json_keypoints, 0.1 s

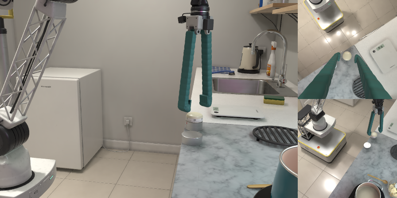R 897 -54 102, 0 0 -100, 65 76 0, 86. Camera 913 -1104 374, -17 95 -24, 98 18 1
{"arm": {"points": [896.7, -54.0, 221.5, 862.3, -94.2, 101.5, 931.5, -13.9, 101.5]}}

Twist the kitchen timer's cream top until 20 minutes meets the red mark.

{"arm": {"points": [896.7, -53.9, 206.9, 865.0, -91.1, 86.8, 929.0, -16.9, 86.9]}}
